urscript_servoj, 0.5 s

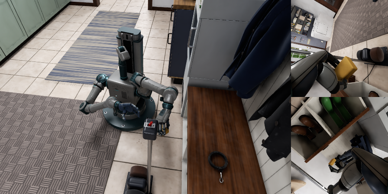R joints 68 9 124 113 -127 -37 -59, 437 252 508, 77 61 19, -62 78 -1, 85, tips 15 -3 122, 21 97 121, 4 98 123, -12 98 119, -28 96 101. L joints 152 -7 -74 72 -139 97 51, 503 493 575, 24 40 -88, -88 48 -2, 45, tips 15 -20 122, 21 -80 123, 4 -80 123, -13 -75 120, -28 -76 107. Torso joints 35. Camera 1142 626 1521, -65 -25 -72, -37 93 0
servoj([1.1865, 0.1525, 2.1689, 1.9740, -2.2183, -0.6433, -1.0251]) # right
rq_move(22) # right
set_thumb([0.015, -0.003, 0.122]) # right
set_index([0.021, 0.097, 0.121]) # right
set_middle([0.004, 0.098, 0.123]) # right
set_ring([-0.012, 0.098, 0.119]) # right
set_little([-0.028, 0.096, 0.101]) # right
servoj([2.6505, -0.1295, -1.2887, 1.2540, -2.4322, 1.6843, 0.8949]) # left
rq_move(132) # left
set_thumb([0.015, -0.020, 0.122]) # left
set_index([0.021, -0.080, 0.123]) # left
set_middle([0.004, -0.080, 0.123]) # left
set_ring([-0.013, -0.075, 0.120]) # left
set_little([-0.028, -0.076, 0.107]) # left
set_torso([0.035])

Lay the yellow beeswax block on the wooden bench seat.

servoj([1.1751, 0.1793, 2.1805, 2.0122, -2.2056, -0.6589, -1.0180]) # right
set_middle([0.004, 0.097, 0.123]) # right
set_ring([-0.012, 0.097, 0.120]) # right
set_little([-0.027, 0.096, 0.101]) # right
servoj([2.5851, -0.0261, -1.4756, 1.2315, -2.4638, 1.6959, 1.0876]) # left
rq_move(173) # left
set_thumb([0.016, -0.042, 0.116]) # left
set_index([0.021, -0.069, 0.122]) # left
set_middle([0.004, -0.071, 0.121]) # left
set_ring([-0.013, -0.074, 0.120]) # left
